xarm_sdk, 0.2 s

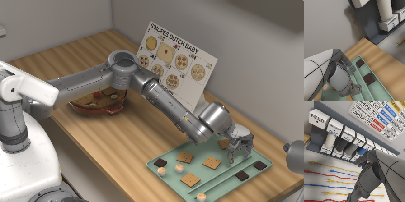R 714 -411 237, 0 0 -100, 97 -26 0, 104, tips 9 -10 133, 25 112 135, 7 113 135, -11 113 131. L 754 -9 83, -1 1 -100, -100 -6 1, 26, tips 14 -22 134, 17 -81 135, 7 -47 80, -11 -43 71. Base. Camera -81 -942 1163, 39 72 -57, 87 -48 -1
right.set_servo_cartesian([713.7, -410.6, 237.1, -179.8, -0.1, 75.1])
right.set_gripper_position(850)
right.move_thumb(8.8, -10.0, 133.1)
right.move_index(24.9, 112.2, 134.9)
right.move_middle(6.5, 112.7, 135.3)
right.move_ring(-11.4, 113.1, 131.3)
left.set_servo_cartesian([754.4, -9.3, 83.5, 179.5, 0.5, -86.6])
left.set_gripper_position(213)
left.move_thumb(13.8, -21.5, 134.4)
left.move_index(16.6, -80.6, 135.5)
left.move_middle(7.0, -46.8, 79.7)
left.move_ring(-11.1, -43.2, 71.1)
base.move(0.0, 0.0, 0.0)

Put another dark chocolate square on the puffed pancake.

right.set_servo_cartesian([713.7, -410.4, 236.7, -179.8, -0.1, 75.1])
left.set_servo_cartesian([760.9, -28.4, 59.3, 179.8, 0.2, -86.6])
left.move_thumb(13.9, -21.3, 134.4)
left.move_middle(7.0, -47.0, 79.1)
left.move_ring(-11.1, -43.2, 71.2)
